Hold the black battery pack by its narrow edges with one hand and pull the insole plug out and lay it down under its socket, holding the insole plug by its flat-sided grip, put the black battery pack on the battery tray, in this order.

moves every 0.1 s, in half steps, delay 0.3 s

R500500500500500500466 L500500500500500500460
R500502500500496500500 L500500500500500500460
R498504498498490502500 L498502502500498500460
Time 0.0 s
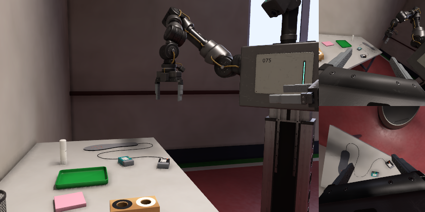C507 R512529544500600500580500440110e520427597 L580513423426507567565482574110e683533403

R497508497494478501500 L495504505498498498460
R497512495491464502500 L492504507499496496460
R493518494489448504500 L488506510499496494460
R492524492486434507500 L483510513499494494467
R489528487481422510500 L480512516498492491500
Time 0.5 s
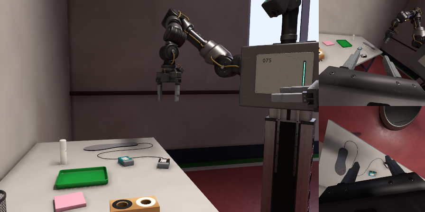C507 R511531543499600497588499452076e519430600 L579514423425508566564482575053e683533403

R487534485478412516500 L477514520498490489500
R485538484477408521500 L475516521499488487500
R485542484476406525500 L473520521497488487500
R486544480475408529500e491594559 L470520522497488487500
R486544479476410536500e499580549 L470518522497488487500
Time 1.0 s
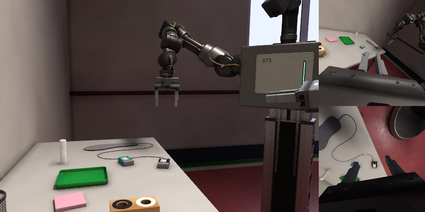C507 R508539540497598479598507519076e514446611 L574517427422515560556477579020e680535404

R488544473477410540500e500564535 L471518520497486487500
R489542467480412543500 L473520521497486487500
R490542461483414547500 L473520521497486485500
R494542456485416550500 L473520521499488485500
R497544448489416551500 L472518523499488487500
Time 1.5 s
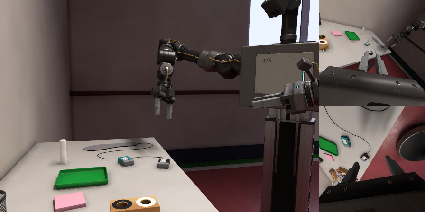C507 R505550534495590456550540577076e512465622 L566522433418526551544474586020e675536405

R499544440492418554500 L472520523497488487500
R503542433494420556500 L473520521497486487500
R504542427496422556500 L473520521497486487500
R506542428498424557500 L473518521497488487500
R505538431499424559500 L475516519497490487500
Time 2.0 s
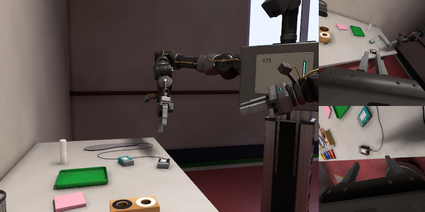C507 R504561520493582443468552579076e506484618 L559527438416537541531471590020e667536407

R506534438500428557500 L478516518499490487500
R504530446500434553500 L482512515498490491500
R504524456500444545500 L485510513497492493500
R503518466500456537500 L490508510497494493500
R503512476500470527500 L492506508499496494500
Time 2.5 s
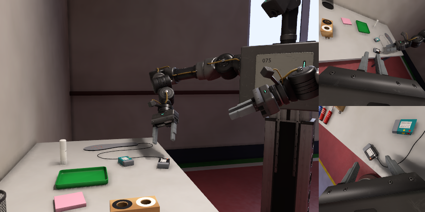C507 R505571503493578438410521537076e502508608 L553531443417546532519470593020e659534408

R502508484500480516500 L495504505
R502504492500488508500 L498502502500498498500
R501502496499496504500
hold
L500500502
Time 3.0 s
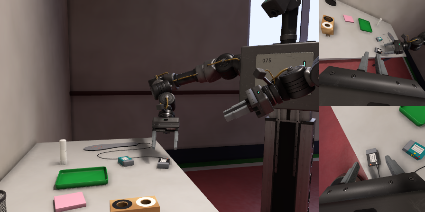C507 R506574498493577436401501512076e501515603 L551533445418549529515470594020e655533409

hold
L500500500
R500504498
R499512496
R498524489502502500500
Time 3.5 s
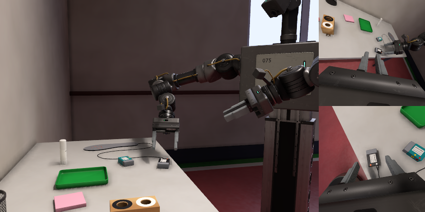C507 R506574497492576436401500512076e501515603 L551533445418550529515470594020e655532409

R497534485
R496538481
R496540481500502500500
R498532481
R499524485
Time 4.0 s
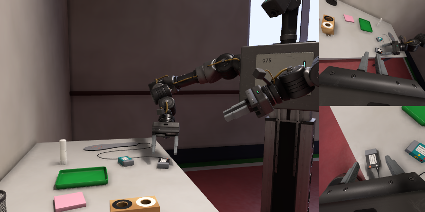C507 R505580495492577437401500513076e502521600 L551533445418550529515470594020e655532409

R500514492
R499508496
hold
hold
R500500500500500500460
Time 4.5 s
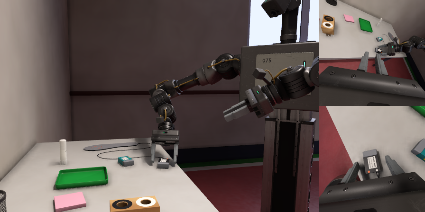C507 R505586491491577437401500513076e503526598 L551533445418550529515470594020e655532409

R500500500500500500460
R500500500500500500460
R500500500500500500460
R500500500500500500460
R500500500500500500490
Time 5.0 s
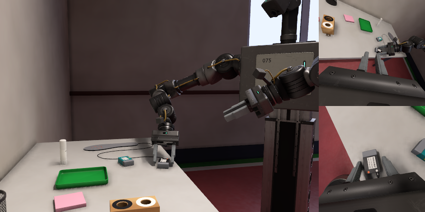C507 R505586491491577437401500513043e503526598 L551533445418550529515470594020e655532409

R500500500500500500490
R500500500500500500490
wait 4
R500488500 L498500502
R500476498500502498500 L495502503500498500500
R499464496497506495500 L492504507502496500500
R498460491496512491500 L490508508502494498500
R495468487493520484500 L485510511503494497500
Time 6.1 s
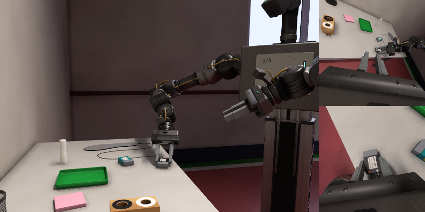C507 R505584491491577437401500514041e502525597 L550533445418550528514470594020e655532409

R494478482492526480500 L480514516503492497500
R492488482491528477500 L475516519505488497500
R490488479491528475500 L472518523507486497500
R492490480489530475500 L470520526507486495500
R492490480489530475500 L468524526507486495500
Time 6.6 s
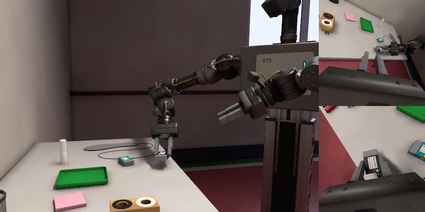C507 R503577488490575434406515531041e501524596 L546536448417551524507467594020e651534412

R492492482491530477500 L466524525505484495500e464518535
R490490479491530477500 L465524527507484495500
R490490479491530477500 L465522527507484495500
R490490479489532475500 L465524527507484495500
R492490480489532475500 L465524527505484495500
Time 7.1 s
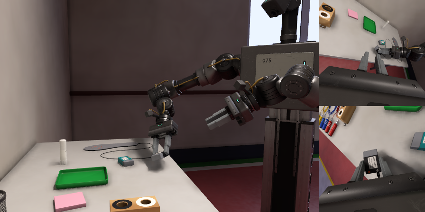C507 R501575483488571431422537551041e502527593 L537542454417553517494461592020e642538420

R492490482489530475500 L465522527507484495500
R490490481491530477500 L467522528508484493500
R490490481491530477500 L468522526507484495500
R492492480491530475500 L466522525505484495500
R490492479489530475500 L466526525505486495500
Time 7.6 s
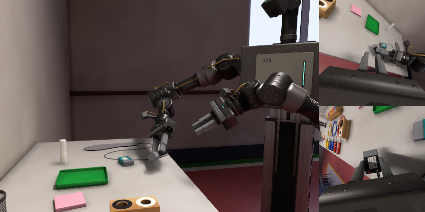C507 R499573478485568428446555564041e502530591 L529547460417555510481456588020e636540427

R490490481489530475500 L466524525507486495500
R492490482491530477500 L467524521507488497500
R492490482491530477500 L466522515505490497500
R492492480491530475500 L468522513502492498500
R490492479489530475500 L471520510502494498500
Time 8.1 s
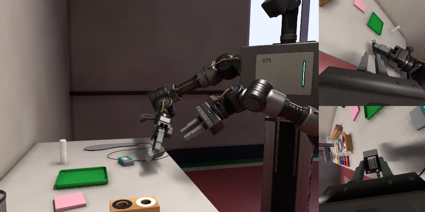C507 R496571473479566428480570569041e503534585 L519554467419559502467452581020e627542437

R490492481491530477500e497504479 L476516507502494498500
R491492484490528479500e498504479 L481512502
R493490486492524480500 L485510501
R496494489493518484500 L490508500
R498496491496512491500 L494504501
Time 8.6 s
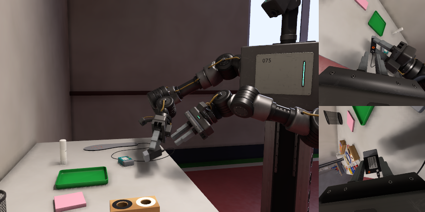C507 R494569468474565428510576565041e503536581 L513558469420560499462451578020e623541441

hold
R498498500
R500498500500500500500
hold
L500500500
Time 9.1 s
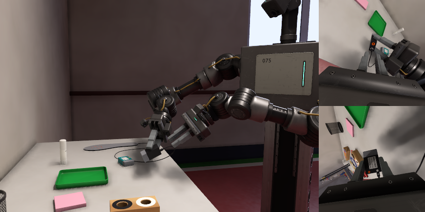C507 R493568466472565429525576560041e503537577 L511560469420560499462451578020e622540442

L498502500
L494504499
L488508499
L480514500
L476518499
L472520498
L476518499502500502500
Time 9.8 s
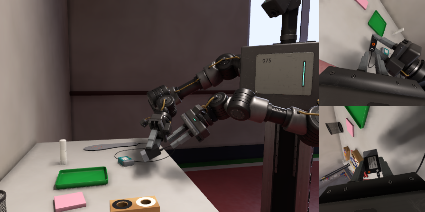C507 R493568466472565429525576560041e503537577 L509561469420560499462451578020e621539442

L480514500
L486508499
L492504500500500500500
L496504499
hold
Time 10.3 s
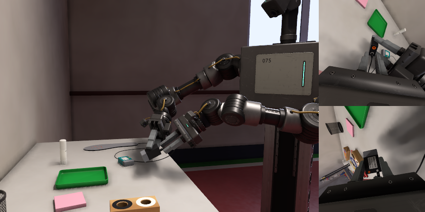C507 R493568466472565429525576560041e503537577 L502566469420560500462450578020e618538445

hold
hold
L502500500500500500480
hold
hold
hold
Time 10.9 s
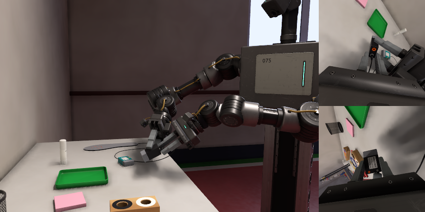C507 R493568466472565429525576560041e503537577 L502566469420560500462450578020e618537445

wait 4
L502498500
L504498501
L508496502
L512494503
L518492504
L520490504
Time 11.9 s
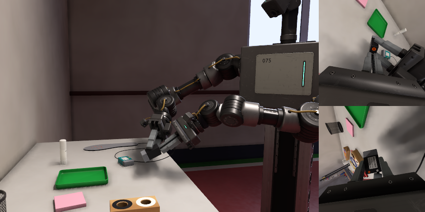C507 R493568466473565429525576560041e503537577 L502566469420560499462450578006e618538445

L522488503
R500500500 L520490502
L516492503
L512494503
hold
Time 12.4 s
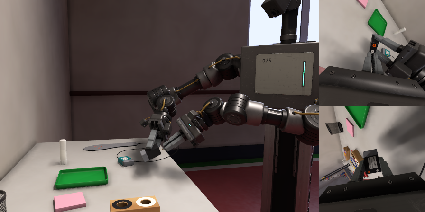C507 R493568466472565429525576560041e503537577 L507564470420560500462450578006e621539443

hold
hold
R500498500 L500502502498502500500
R500496502 L498508502494506501500
R498496502 L494516501485512501500
R498494502 L492522500482516500500
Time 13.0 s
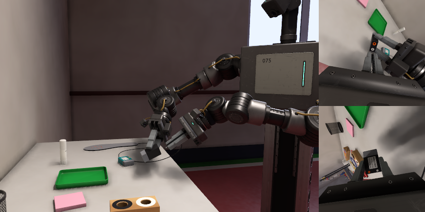C507 R493568466472565429525576560041e503537577 L508564470420560500462450578006e621540443

R496494501 L491528502475520501500
R495492503 L491532502473522500500
R497494503 L489536502471524500500
R497492503 L487534503471524500500
R498494502 L489534504471524502500
